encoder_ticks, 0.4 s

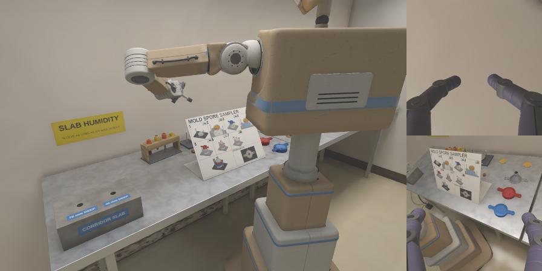R joints 18 122 -32 129 -6 42 -169, 303 -295 435, 27 76 -58, 80 -52 -30, 126, tips 0 -74 146, 0 74 147. L joints -1 89 -32 117 20 -18 47, 495 443 358, 96 -14 -23, -13 53 -84, 35, tips 0 26 146, 0 -26 146. Torso joints 595. Base. Camera -716 461 584, 92 -11 -37, -12 -99 -1
2258,3435,1685,3521,1981,2527,129,126,0,-74,146,0,74,147,2039,3059,1685,3377,2277,1848,2586,35,0,26,146,0,-26,146,595,0,0,2048

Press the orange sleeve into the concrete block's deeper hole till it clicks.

2257,3435,1685,3521,1981,2527,129,126,0,-74,146,0,74,147,2039,3047,1693,3319,2195,1792,2995,35,0,26,146,0,-26,147,595,0,0,2048
